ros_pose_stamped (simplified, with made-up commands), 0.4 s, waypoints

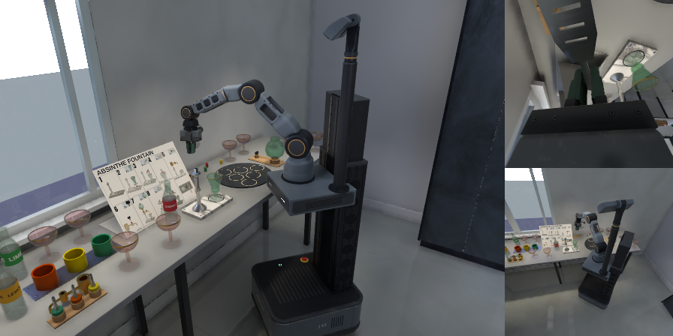R 514 -286 201, 8 16 -98, -91 42 -1, 11. Base. Camera 675 1358 811, -25 -88 -40, -96 29 -2
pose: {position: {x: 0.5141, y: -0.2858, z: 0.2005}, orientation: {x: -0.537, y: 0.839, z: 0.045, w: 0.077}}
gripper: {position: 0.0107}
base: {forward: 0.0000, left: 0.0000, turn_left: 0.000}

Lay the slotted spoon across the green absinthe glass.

pose: {position: {x: 0.4173, y: -0.1768, z: 0.2089}, orientation: {x: -0.685, y: 0.723, z: 0.059, w: 0.067}}
gripper: {position: 0.0000}
